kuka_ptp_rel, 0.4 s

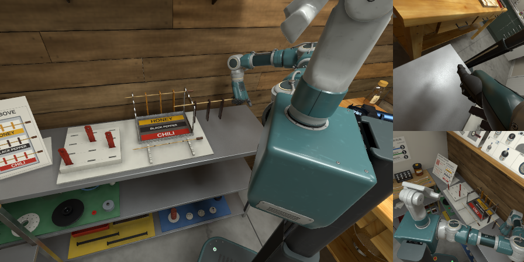R joints 73 103 -95 91 104 -89 -161, 246 -566 142, 24 -10 -97, -78 57 -25, 0, tips 54 100 78, 23 47 56, 5 45 53, -12 42 47, -29 43 47. Torso joints 758. Base. Camera 146 370 760, 23 -71 -67, -93 -37 7

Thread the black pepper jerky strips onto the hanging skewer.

PTP_REL {A1 -0.10, A2 0.47, A3 -0.05, A4 0.49, A5 -0.02, A6 0.14, A7 -0.01}
